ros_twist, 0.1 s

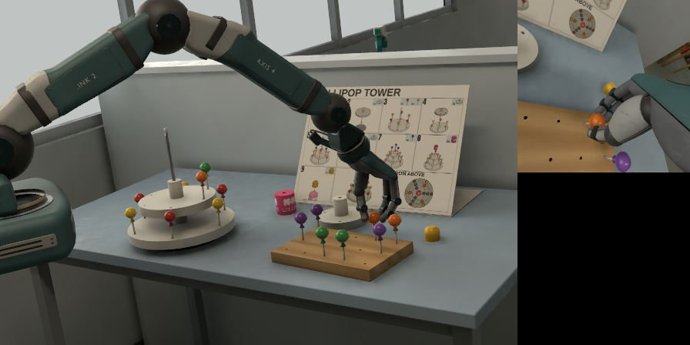R 731 -7 80, -18 1 -98, 98 -3 -18, 19, tips 15 28 125, 22 64 125, 4 61 126. Base. Camera 30 -1349 598, 32 91 -26, 92 -36 -13

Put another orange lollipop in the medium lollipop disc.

twist: {linear: {x: 0.000, y: 0.000, z: 0.000}, angular: {x: 0.00, y: 0.00, z: 0.00}}
gripper: {position: 0.003}
thumb: {thumb_x: 0.000, thumb_y: 0.030, thumb_z: -0.005}
index: {index_x: -0.002, index_y: -0.016, index_z: -0.005}
middle: {middle_x: 0.000, middle_y: 0.000, middle_z: 0.000}
cmd_vel: {linear: {x: 0.000, y: 0.000}, angular: {z: 0.00}}
